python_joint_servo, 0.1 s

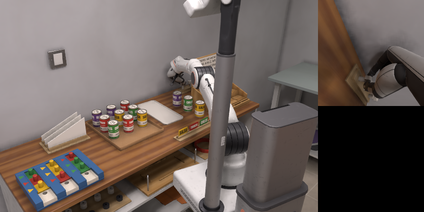R joints 13 63 42 -38 28 -28, 953 -293 63, 18 -67 -72, 97 26 0, 2, tips 22 46 176, 23 78 178, 9 62 96, -14 58 86, -30 58 77. Torso joints 479. Base. Camera -710 670 820, 81 -39 -44, -43 -90 0
arm.servo_j([0.230, 1.099, 0.731, -0.666, 0.482, -0.485])
arm.gripper.move(0.002)
arm.move_thumb(0.022, 0.046, 0.176)
arm.move_index(0.023, 0.078, 0.178)
arm.move_middle(0.009, 0.062, 0.096)
arm.move_ring(-0.014, 0.058, 0.086)
arm.move_little(-0.030, 0.058, 0.077)
torso.move(0.479)
base.move(0.000, 0.000, 0.000)

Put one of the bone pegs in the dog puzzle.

arm.servo_j([0.228, 1.063, 0.763, -0.665, 0.487, -0.487])
arm.gripper.move(0.000)
arm.move_thumb(0.023, 0.056, 0.174)
arm.move_index(0.025, 0.069, 0.175)
arm.move_middle(0.009, 0.062, 0.092)
arm.move_ring(-0.014, 0.059, 0.082)
arm.move_little(-0.030, 0.059, 0.074)
